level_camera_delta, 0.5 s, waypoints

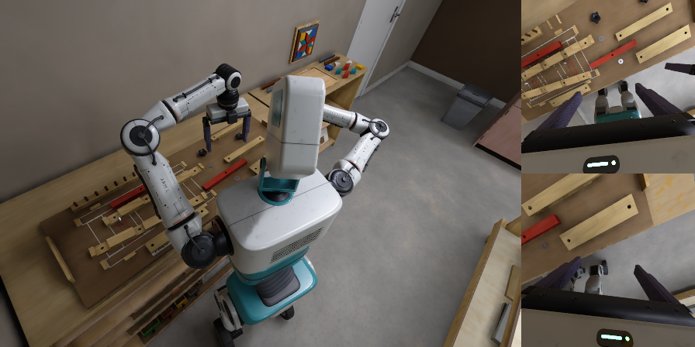R 221 827 840, 0 100 0, 98 0 22, 128. L -51 665 703, 0 100 0, 88 0 47, 128. Base. Camera 984, 8 76 65, 99 -11 0

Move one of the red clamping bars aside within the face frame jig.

R500500500500500499500 L409562493500538500420 B500500500
